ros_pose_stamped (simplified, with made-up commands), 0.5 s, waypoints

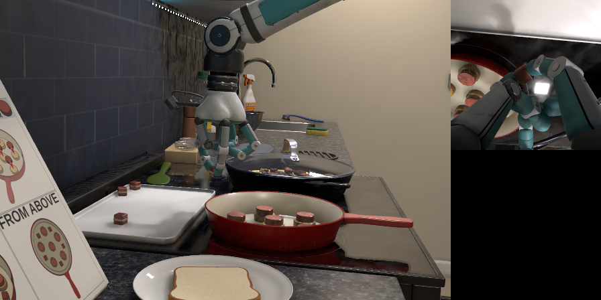R 739 -74 94, 3 2 -100, -77 -64 -3, 39, tips 0 28 100, 14 -5 147, 16 22 108, -16 22 108, -16 -6 148. Base. Camera 562 963 282, 15 -98 -15, -99 -16 4
pose: {position: {x: 0.7388, y: -0.0737, z: 0.0943}, orientation: {x: -0.906, y: 0.422, z: -0.008, w: 0.015}}
gripper: {position: 0.0391}
thumb: {thumb_x: 0.0000, thumb_y: 0.0282, thumb_z: 0.1002}
index: {index_x: 0.0143, index_y: -0.0049, index_z: 0.1466}
middle: {middle_x: 0.0161, middle_y: 0.0220, middle_z: 0.1081}
ring: {ring_x: -0.0160, ring_y: 0.0219, ring_z: 0.1081}
little: {little_x: -0.0156, little_y: -0.0061, little_z: 0.1480}
base: {forward: 0.0000, left: 0.0000, turn_left: 0.000}

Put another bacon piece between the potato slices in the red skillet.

pose: {position: {x: 0.6950, y: 0.0385, z: 0.0941}, orientation: {x: -0.893, y: 0.450, z: 0.009, w: -0.016}}
thumb: {thumb_x: 0.0000, thumb_y: 0.0281, thumb_z: 0.1003}
index: {index_x: 0.0051, index_y: -0.0045, index_z: 0.1421}
ring: {ring_x: -0.0160, ring_y: 0.0220, ring_z: 0.1081}
little: {little_x: -0.0055, little_y: -0.0042, little_z: 0.1434}
